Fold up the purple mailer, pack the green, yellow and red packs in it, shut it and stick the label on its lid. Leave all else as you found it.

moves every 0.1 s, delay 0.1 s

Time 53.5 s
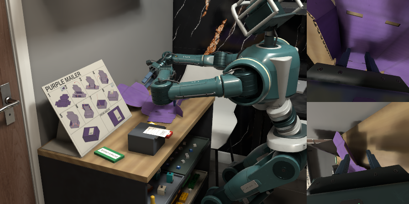C522 R486664718438553442510579561050e591632726 L520674679510590542403500524044e509623580

R493502470498495501500
R492502469499497501500
R491504469
R491504469
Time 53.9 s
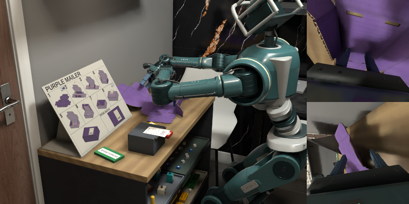C522 R483665705441550437504580560070e588634723 L520674679510590542403500524044e509623580

R492502472
R495500477500499501494
R500498485504494503500
R505496494508489506490
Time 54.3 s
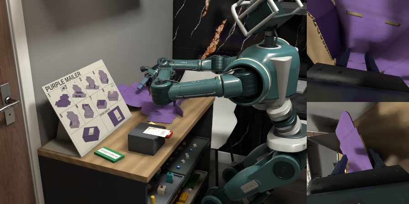C522 R481666694442550436503580560064e587636720 L520674679510590542403500524044e509623580

R507493497509486508500
R508493498508486508500
R509492499508486508500
R511493500508486509494
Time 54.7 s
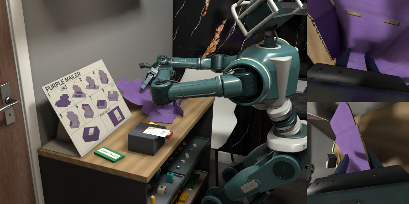C522 R484663693449552432481570569056e586634720 L520674679510590542403500524044e509623580

R511493500507485509500
R511494500507485509500
R511494500507485509500
R512495501506485509500
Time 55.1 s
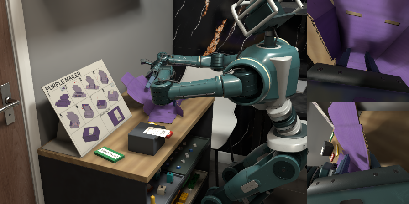C522 R489660692457554428456558569050e586632721 L520674679510590542403500524044e509623580

R512496500506485509500
R512497500506485509500
R513497499505485509500
R514498499504485509500
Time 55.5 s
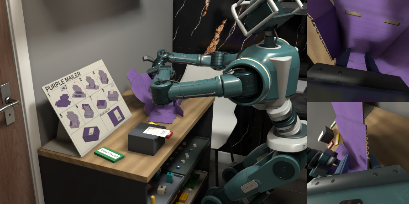C522 R494658693465555424434544561051e586631722 L520674679510590542403500525044e509623580

R515499499504485509500
R514500499505485510500
R514501500505485510500
R515502500504485510500
